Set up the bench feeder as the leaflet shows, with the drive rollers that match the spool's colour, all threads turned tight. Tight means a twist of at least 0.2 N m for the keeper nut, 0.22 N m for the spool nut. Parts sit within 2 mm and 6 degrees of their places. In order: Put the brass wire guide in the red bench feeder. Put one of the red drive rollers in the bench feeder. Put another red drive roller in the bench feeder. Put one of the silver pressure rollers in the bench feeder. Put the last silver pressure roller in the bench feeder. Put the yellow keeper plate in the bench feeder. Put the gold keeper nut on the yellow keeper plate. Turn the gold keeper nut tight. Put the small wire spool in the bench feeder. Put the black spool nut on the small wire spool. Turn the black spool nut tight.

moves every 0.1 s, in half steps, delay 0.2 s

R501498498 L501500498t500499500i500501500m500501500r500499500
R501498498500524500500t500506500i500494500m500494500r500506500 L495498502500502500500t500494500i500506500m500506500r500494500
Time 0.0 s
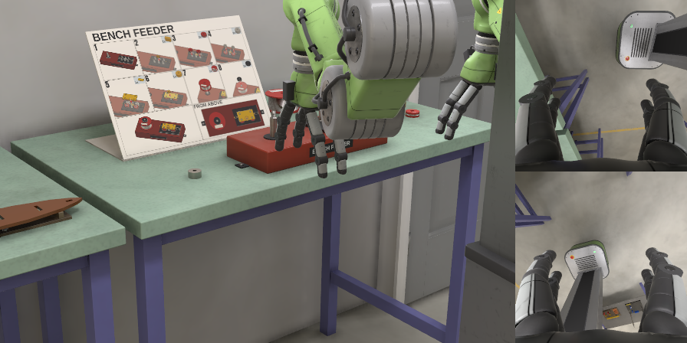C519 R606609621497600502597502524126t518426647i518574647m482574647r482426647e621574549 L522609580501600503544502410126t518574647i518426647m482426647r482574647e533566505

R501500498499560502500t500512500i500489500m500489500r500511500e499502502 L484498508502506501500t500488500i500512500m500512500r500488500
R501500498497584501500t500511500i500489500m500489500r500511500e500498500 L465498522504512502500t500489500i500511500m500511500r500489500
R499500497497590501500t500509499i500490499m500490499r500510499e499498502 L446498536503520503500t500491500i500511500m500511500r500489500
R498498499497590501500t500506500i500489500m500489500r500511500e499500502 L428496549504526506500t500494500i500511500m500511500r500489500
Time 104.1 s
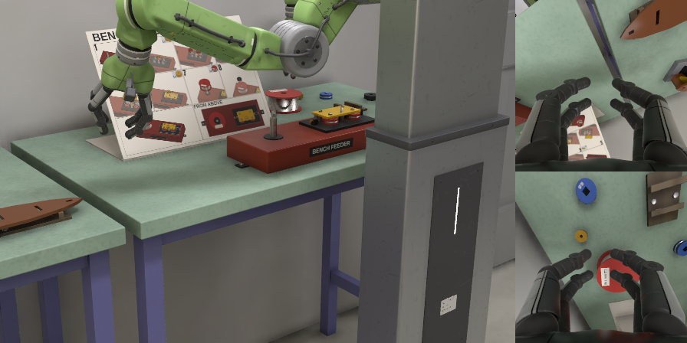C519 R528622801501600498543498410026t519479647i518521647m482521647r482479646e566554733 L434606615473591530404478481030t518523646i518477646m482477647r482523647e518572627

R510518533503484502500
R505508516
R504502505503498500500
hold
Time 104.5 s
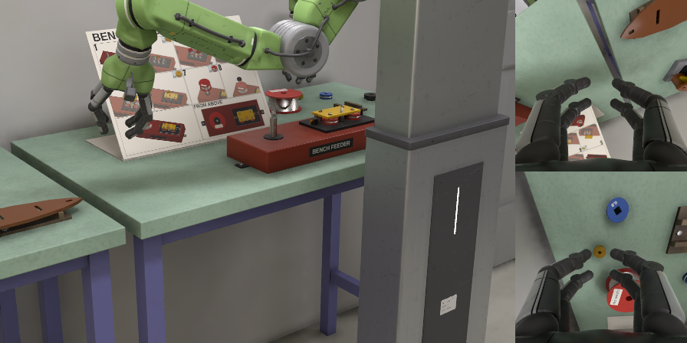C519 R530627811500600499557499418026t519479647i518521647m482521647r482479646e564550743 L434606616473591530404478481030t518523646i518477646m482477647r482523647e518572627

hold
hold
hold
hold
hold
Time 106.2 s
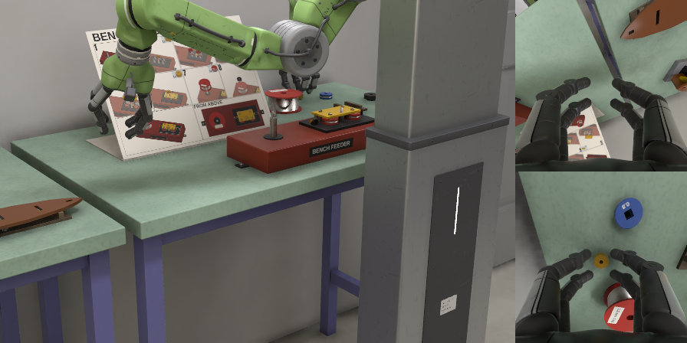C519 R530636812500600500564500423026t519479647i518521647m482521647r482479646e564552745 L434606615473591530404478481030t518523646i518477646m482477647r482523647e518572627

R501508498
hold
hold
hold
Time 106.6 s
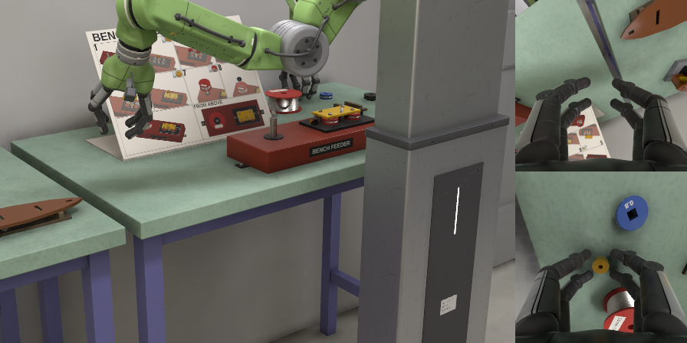C519 R530639812500600500564500423026t519479647i518521647m482521647r482479646e563552746 L434606615473591530404478481030t518523646i518477646m482477647r482523647e518572627

hold
Rt500506500i500495500m500495500r500504500
hold
Rt500506500i500495500m500495500r500504500
Rt500506500i500495500m500495500r500505500
Rt500506500i500495500m500495500
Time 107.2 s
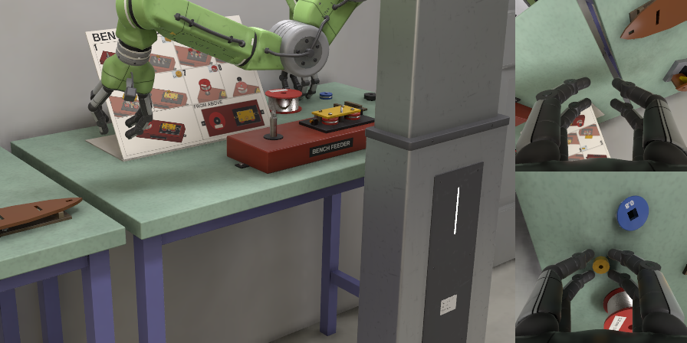C519 R530639812500600500564500423017t519484647i518517647m482517647r482482646e563552746 L434606615473591530404478481030t518523646i518477646m482477647r482523647e518572627

Rt500506500i500495500m500495500r500505500
Rt500506500i500495500m500495500r500505500
Rt500505500i500495500m500495500r500505500
Ri500495500m500495500r500505500
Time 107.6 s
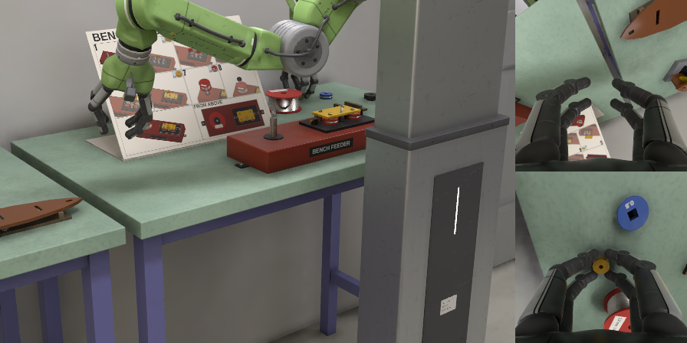C519 R530639812500600500564500423004t519492647i518512647m482512647r482487646e563552746 L434606615473591530404478481030t518523646i518477646m482477647r482523647e518572627

Ri500494500m500494500r500505500
Rr500505500
Rt500506497i500492496m500492496r500507497
Rt500510496i500487494m500488494r500511495
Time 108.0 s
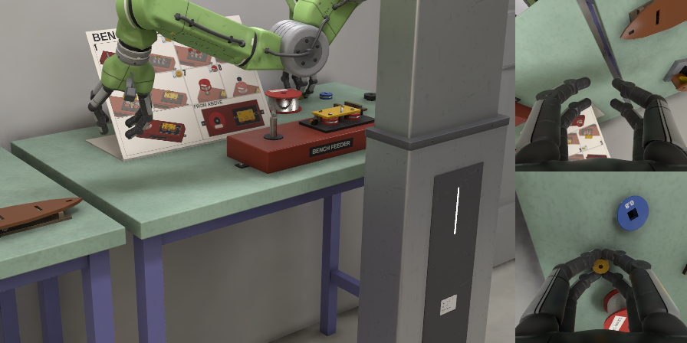C519 R530639812500600500564500423000t519494647i518508648m482507647r482492647e563552746 L434606615473591530404478481030t518523646i518477646m482477647r482523647e518572627

Rt500513494i500482491m500483491r500516492
Rt500511495i500485492m500486493r500514493
Rt499509495i500486493m500488494r500511494
R501490498
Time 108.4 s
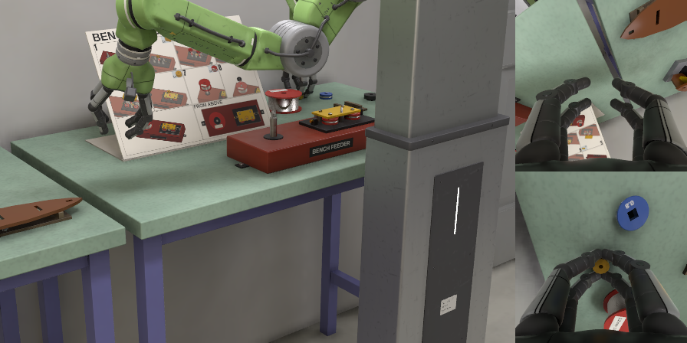C519 R530639812500600500564500423000t519496647i518507647m482505646r482494646e563552746 L434606615473591530404478481030t518523646i518477646m482477647r482523647e518572627

R501478498t499510495i500485493m500487493r500512494
R502464491500498500500m500486493r500513494
R503452480500492500500
R505446464500480500500t500511495i500484492m500486493r500514493
R507444448500470500500t500512494i500482491m500484492r500516492
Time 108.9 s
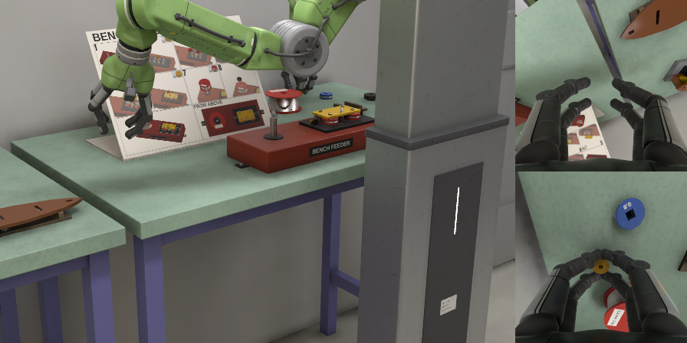C519 R530635811500600500565500424000t519495647i518506647m482505646r482494646e564552744 L434606616473591530404478481030t518523646i518477646m482477647r482523647e518572627

R506448435498464499500t500514493i500480489m500482490r500518491
R507450430497462500500i500479489m500481490r500519491
R507456430497462500500r500519490
R508462429498462499500
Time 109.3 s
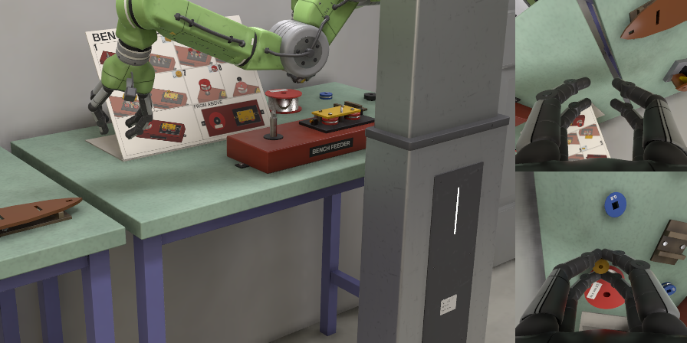C519 R531624801500600501578501437000t519496647i518506647m482505646r482494646e568555733 L435605615473591530404478481030t518523646i518477646m482477647r482523647e518572627

R508470426498462499500
R507478423497462498500
R507486420497460498500
R508492419498460499500e524516441
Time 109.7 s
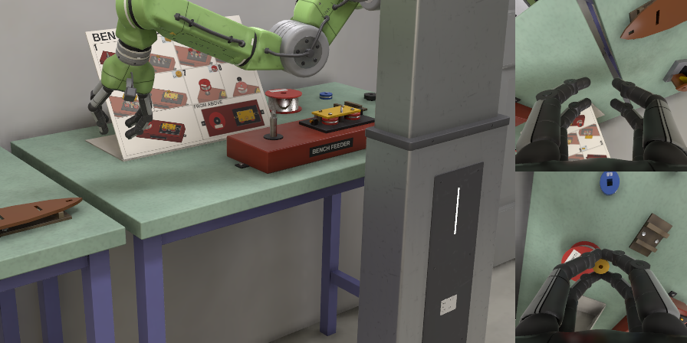C519 R533615787499600501592501461000t519496647i518506647m482505646r482494646e573555720 L434606615473591530404478481030t518523646i518477646m482477647r482523647e518572626

R509498417497462500500e527526440
R511500416498462499500e527530443 Le500494500
R509500414498462499500e529524444
R509500414497462498500
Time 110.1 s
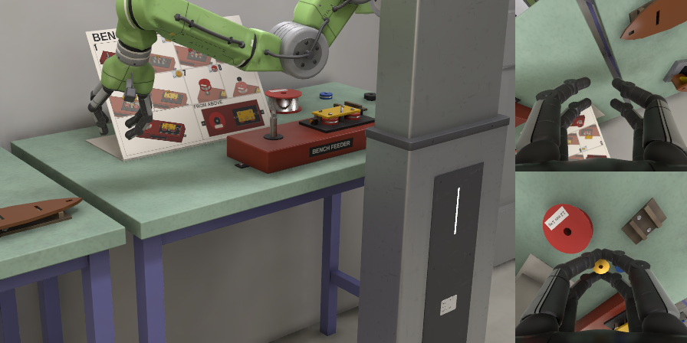C519 R534613770499600501599501488000t519496647i518506647m482505646r482494646e579558706 L434606615473591530404478480030t518523646i518477646m482477647r482523647e518573626

R509500414497462498500
R508496416497460500500
R508496419497462500500
R509496424498466499500
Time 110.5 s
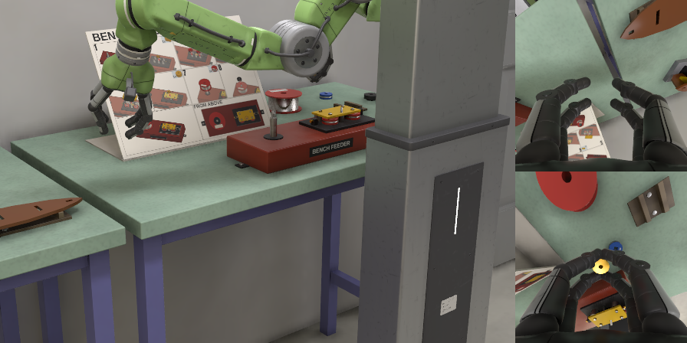C519 R536613752500600501599500516000t519496647i518506647m482505646r482494646e586561694 L434605615473591530404478481030t518523646i518477646m482477647r482523647e518572626

R507498440498474499500
R505498459497482500500
R504498478497490500500t500512494i500482491m500484492r500516492
Rt500510495i500485493m500487494r500513494
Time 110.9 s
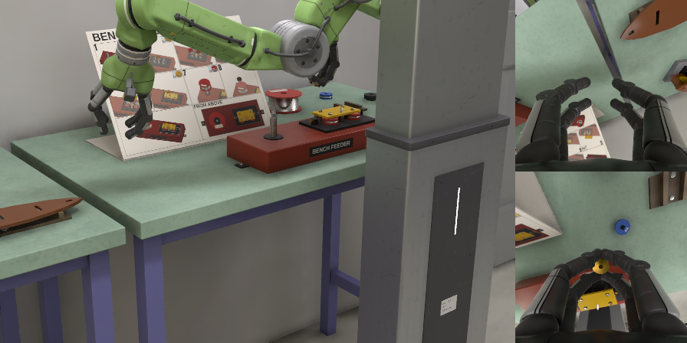C519 R537612737500600501592500539000t519496647i518506647m482505646r482494646e594560685 L434606615473591530404478481030t518523646i518477646m482477647r482523647e518572626

hold
hold
Rm500486493
hold
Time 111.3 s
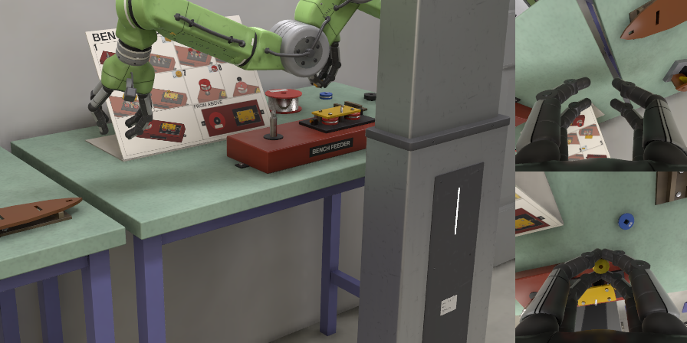C519 R538612734500600500590500543000t519496647i518506647m482505646r482494646e595560684 L434606615473591530404478481030t518523646i518477646m482477647r482523647e518572626

hold
R501496498 L501494498
R501490498e500496500 L500490500e500490500
R502490501e500492500 L502490501
Re500494500
hold
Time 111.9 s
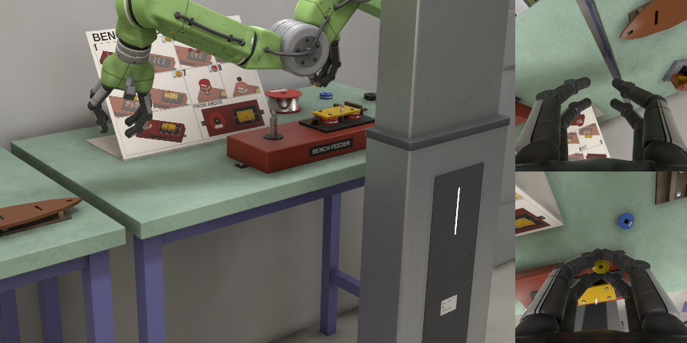C519 R538611734500600499590500543000t519496647i518506647m482505646r482494646e595560684 L434605615473591530404478480030t518523646i518477646m482477647r482523647e518571626

hold
R501498498
hold
B496500500
B484499501
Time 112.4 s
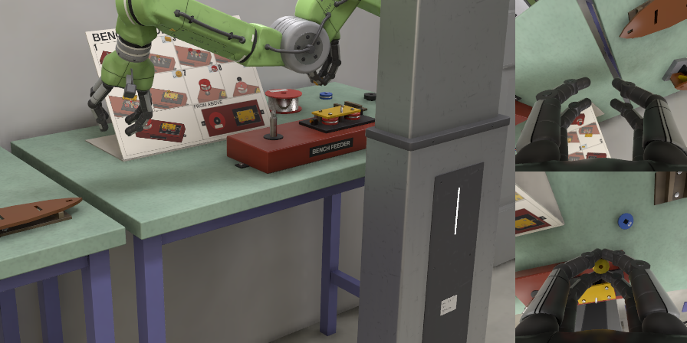C519 R538610734500600499590500543000t519496647i518506647m482505646r482494646e595559684 L434604615473591530404478481030t518523646i518477646m482477647r482523647e518570627

B470499502
B463498502
B466498502
B478499502
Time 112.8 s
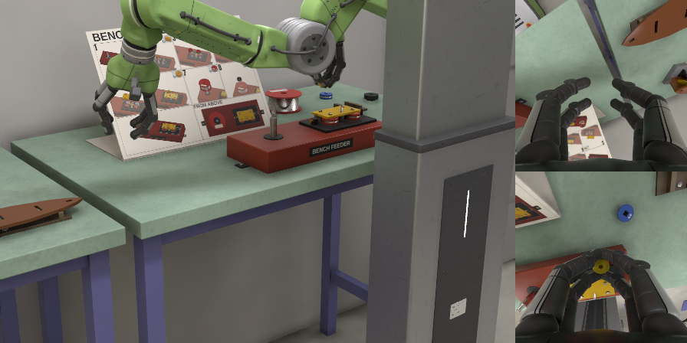C519 R542611729500600499590500544000t519496647i518506647m482505646r482494646e599559679 L439604610473592530404478480030t518523646i518477646m482477647r482523647e522570622

hold
hold
hold
hold
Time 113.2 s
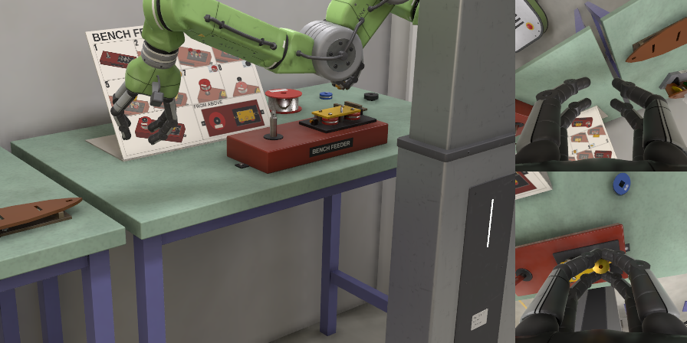C519 R549609719499600500590501544000t519496647i518506647m482505646r482494646e605559672 L447603600472591531405477480030t518523646i518477646m482477647r482523647e529570613

hold
hold
hold
hold
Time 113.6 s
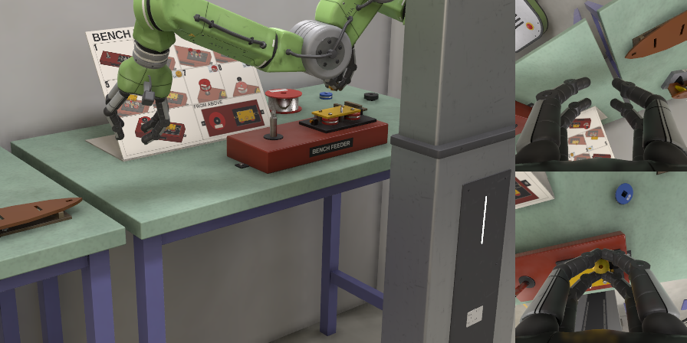C519 R546611722500600499590500544000t519496647i518506647m482505646r482494646e604559672 L444604603473591530405478480030t518523646i518477646m482477647r482523647e528570614

hold
hold
R499500494500496500500
R503500477500490500500e512504491
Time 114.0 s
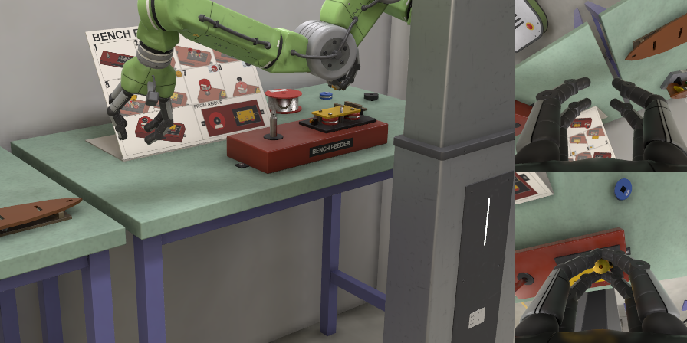C519 R547610721500600500590500544000t519496647i518506647m482505646r482494646e605559672 L445604602472591530405478480030t518523646i518477646m482477647r482523647e529570614

R505498456500480500500
R506498442500472500500
R505500434500470500500
R503502437500470500500t499512494i500483491m500484492r500515492
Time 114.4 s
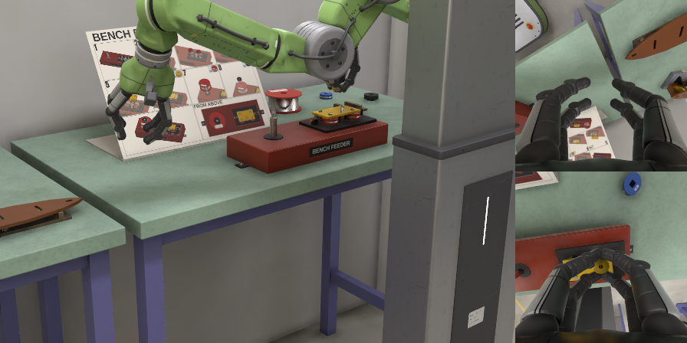C519 R547610715500600500585500553000t519496647i518506647m482505646r482494646e607560670 L445604602473591530405478480030t518523646i518477646m482477647r482523647e528570614

R502500454500476500500t499513493i500481490m500483491r500517491
R502500471498486499500t499514493i500479489m500481490r500519490
R502500487497494500500t500512494i500482491m500483491r500516492
Rt500510495i500485493m500486493r500513494
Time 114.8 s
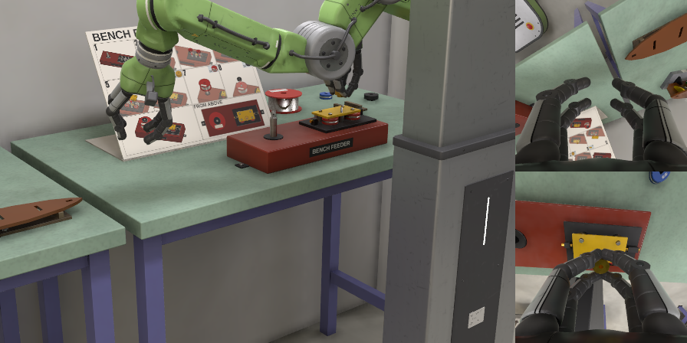C519 R548610704500600501573499569000t519496647i518506647m482505646r482494646e614559667 L445604602473591530405478480030t518523646i518477646m482477647r482523647e528570614

hold
R500500500
hold
hold
hold
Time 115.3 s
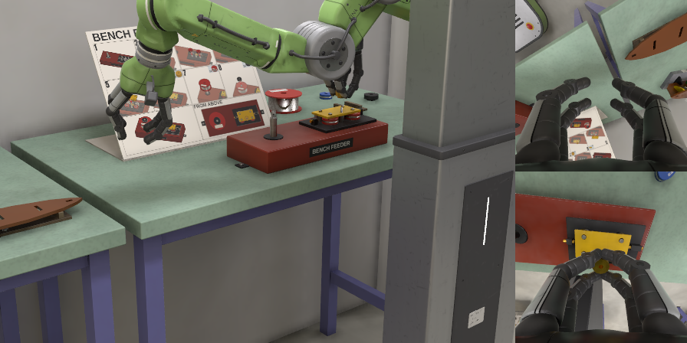C519 R548611703500600500572500570000t519496647i518507647m482505646r482494646e615559667 L445604602473591530405478480030t518523646i518477646m482477647r482523647e528570614

hold
hold
hold
R502500501
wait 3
R502508497e503514500 Le500498500
R504516495e504522498 Le500496500
R505520496
R504520498
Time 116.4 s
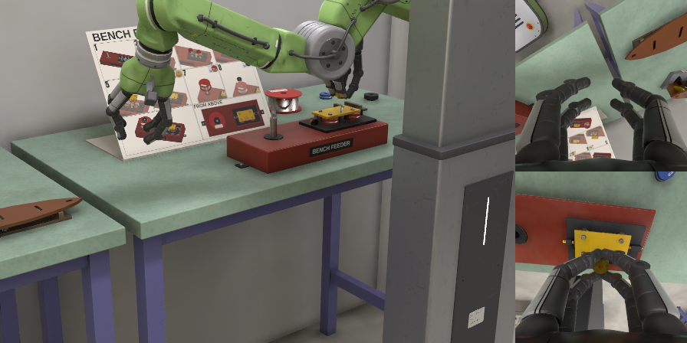C519 R548611703500600500572500570000t519496647i518507647m482505646r482494646e615560667 L445604602472591530405478480030t518523646i518477646m482477647r482523647e528570614

R501520498
R501518498
R501514498
R500510500502500501500
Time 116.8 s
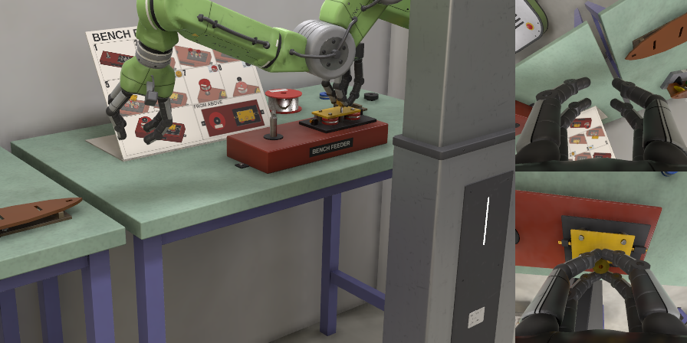C519 R548616702500600500572500570000t519496647i518507647m482505646r482494646e615564666 L445604602473591530405478480030t518523646i518477646m482477647r482523647e529570614

R500506500
hold
Rt499510495i500485492m500487493r500513493
Rt499509496i500486493m500488494r500512494
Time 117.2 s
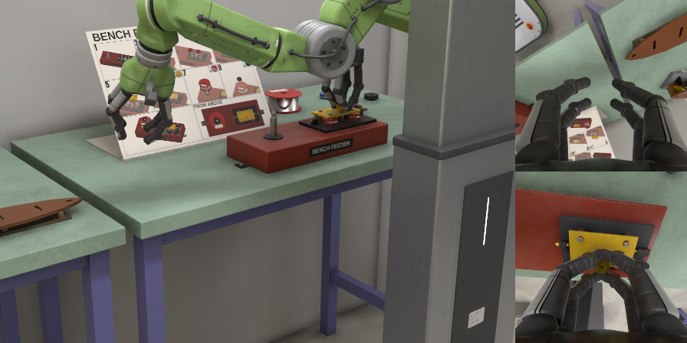C519 R548618702500600500572500570000t519498646i518505646m482503645r482496645e616565666 L445604602472591530405478480030t518523646i518477646m482477647r482523647e529570614

Rt499510495i500484492m500486493r500514493
Ri500483491m500485492
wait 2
R500500500500520500500t500511494r500515492
R500500500500544500500i500482490m500484491r500516491
R500500500500572500500t500512493
R500500500500596500500t499513493
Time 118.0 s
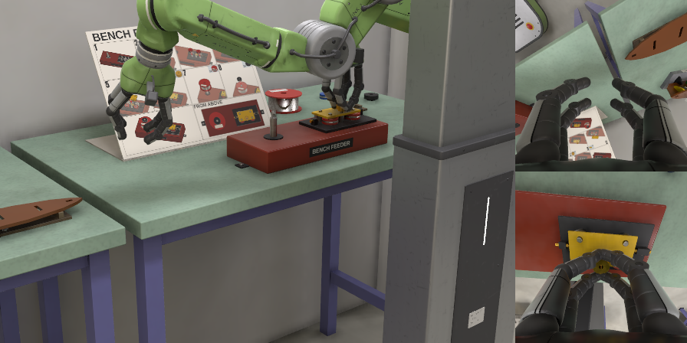C519 R548618702500600500575500566000t519497646i518504646m482503645r482496645e616565666 L445604602472591530405478480030t518523646i518477646m482477647r482523647e529570614

R500500500500610500500
R500500500498612499500
R500500500498612499500
R502500501501612498500
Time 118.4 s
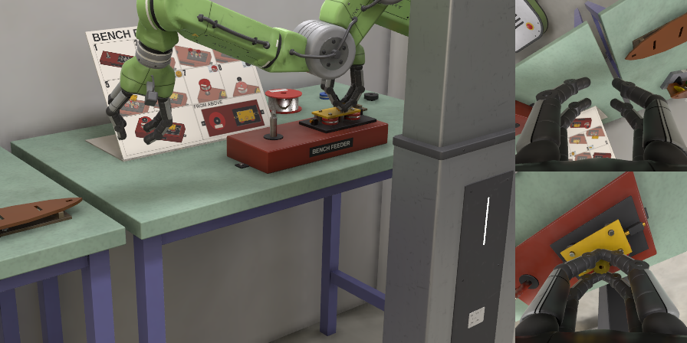C519 R548618702500600500600500506000t519497646i518504646m482504645r482497645e616569666 L445604602473591530405478480030t518523646i518477646m482477647r482523647e529570614

R502500501501612498500
R500500500500610500500
R500500500500610500500
R501500498500612500500
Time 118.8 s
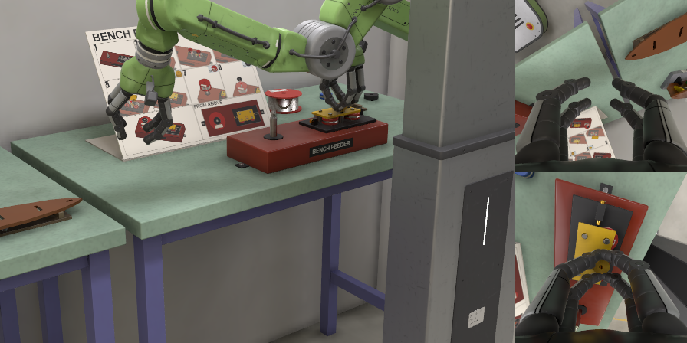C519 R548618702500600500572500431000t519497646i518504646m482504645r482497644e614574667 L445604602473591530405478480030t518523646i518477646m482477647r482523647e529570614

R500500500498612499500
R500500500498610499500e496504502
R500500500500610500500e500496500
R501500498500612500500
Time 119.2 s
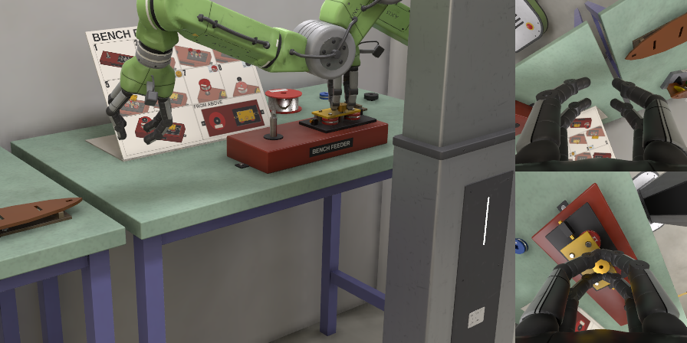C519 R548618702500600500499500400000t519497646i518504645m482504646r482497644e613578668 L445604602472591530405478480030t518523646i518477646m482477647r482523647e529570614

R500500500500612500500e500504500
R500500500500612500500e501498498 Le498504499
R502500501500612500500e501496498
R502500501500612500500
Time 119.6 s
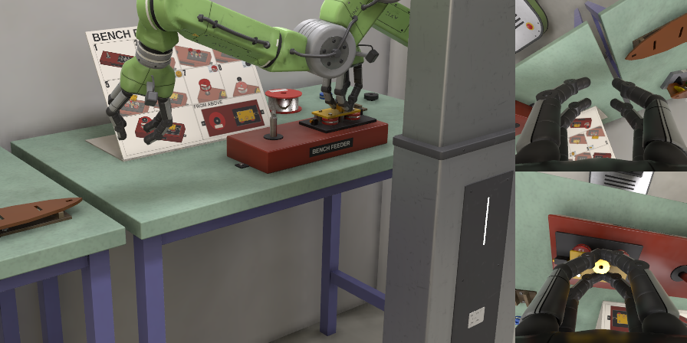C519 R548618702500600500426500433000t519496646i518503645m482504646r482497644e613578668 L445604602473591530405478480030t518523646i518477646m482477647r482523647e529569614

R500500500500610500500e500504500
R500500500500610500500m500481490e501500498
R501500498500612500500e501500498
R501500498500612500500e500502500
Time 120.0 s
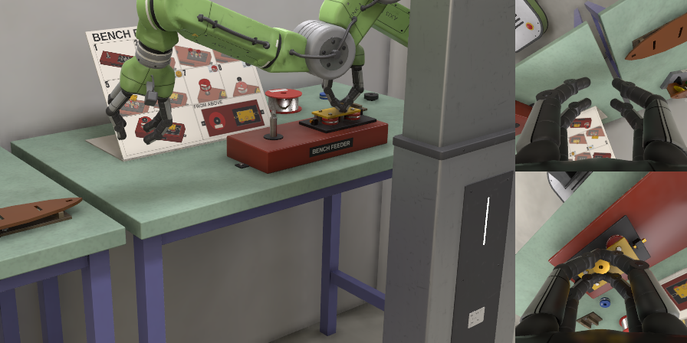C519 R548618702500600500400500509000t519496646i518503645m482504646r482498644e613579668 L445604602472591530405478480030t518523646i518477646m482477647r482523647e529570614

R500500500500612500500
R500500500500604500500
R500500500500566500500
hold
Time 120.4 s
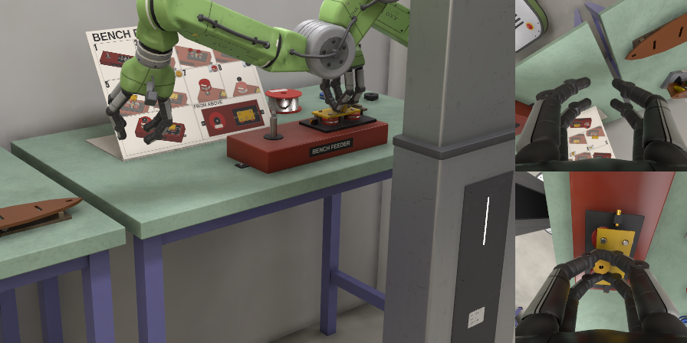C519 R548618702500600500439500579000t519496646i518503645m482504646r482498644e613579668 L445604602472591530405478480030t518523646i518477646m482477647r482523647e529570614

hold
hold
Rt500512493i500485492m500484491r500512493
Rt500502497i500496497m500495496r500502498
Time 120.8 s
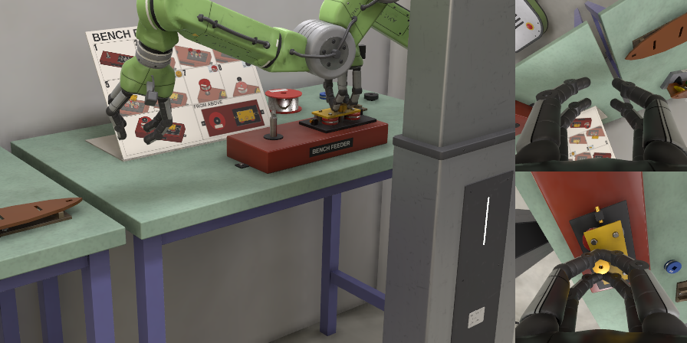C519 R548618702500600500464500593000t519496647i518504645m482504646r482498644e613581668 L445604602472591530405478480030t518523646i518477646m482477647r482523647e529570614

Rt500492500i500508501m500507500r500491502
R501500498500498500500t499488501i500513502m500512501r500487503
R501500498500494500500t499488501i500514502m500513502r500486503
R501500498500486500500i500511501m500509501r500489502
R502500501500468500500t500499500i500504500m500503500r500496500
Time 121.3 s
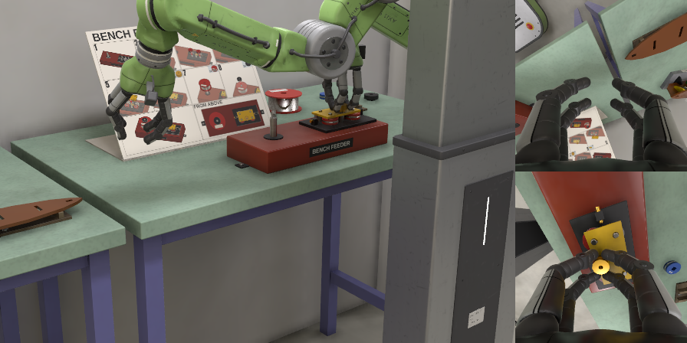C519 R548619702500600500463500593008t518487647i518511646m482511646r482489646e613581668 L445604602473591530405478480030t518523646i518477646m482477647r482523647e529570614

R502500501500448500500i500500501r500501500
R502500501500422500500i500498500m500499500r500502500
R501498498499402502500
R501498498499392502500
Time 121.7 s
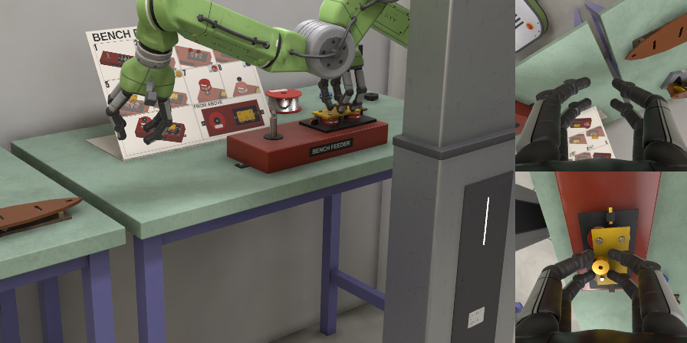C519 R548619702500600500437500578017t518484646i518517647m482517646r482483647e613580668 L445604602473591530405478480030t518523646i518477646m482477647r482523647e529570614

R503500500502390501500
R502500501502390501500
R500500500500390500500
R500498500500390500500
